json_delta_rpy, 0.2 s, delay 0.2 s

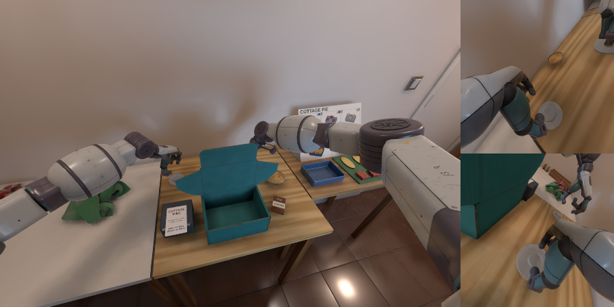R 764 -147 32, -1 -1 -100, -10 99 -1, 33, tips 24 21 138, 24 95 139, 9 54 93. L 798 194 75, 0 -2 -100, -91 41 -1, 33, tips 23 -21 138, 24 -95 139, 8 -54 93. Base. Head -7 39. Camera 138 -11 681, 77 -9 -63, -12 -99 0

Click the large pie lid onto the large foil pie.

{"right": {"position": {"x": 0.1, "y": 0.3, "z": -0.5}}}
